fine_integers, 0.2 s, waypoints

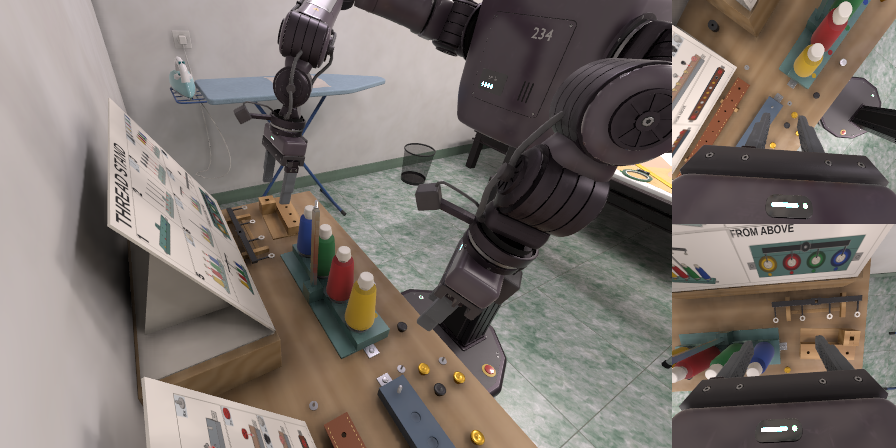R 572 -149 182, 21 1 -98, 2 -100 0, 89. L 499 258 202, 13 -23 -97, -86 -50 0, 39. Base. Camera 766 429 539, -42 -69 -60, -88 48 7
57219,-14877,18176,-31179,-359,-3279,8919,49897,25815,20204,25937,-14899,3454,3903,0,0,0

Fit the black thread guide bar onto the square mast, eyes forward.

59417,-18693,15781,-31248,-251,-3076,8919,49913,25761,20256,25937,-14904,3454,3903,-14,-20,0
